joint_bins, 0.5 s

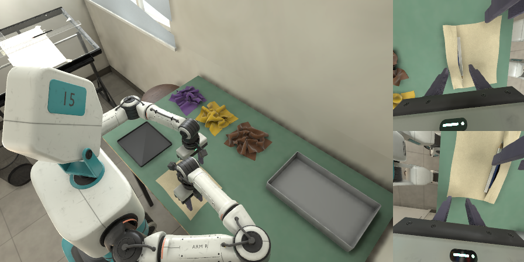R joints 101 47 -98 133 -85 85 -6, 318 -158 76, 0 0 -100, 100 1 0, 44. L joints 85 7 -82 87 84 -97 -10, 434 -30 72, 0 0 -100, -100 -1 0, 65. Torso joints 276. Base. Camera 82 -532 1025, 40 52 -76, 74 -67 -7

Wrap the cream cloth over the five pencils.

124 129 125 137 122 125 136 88 117 121 120 114 117 139 121 135 128 128 128 128
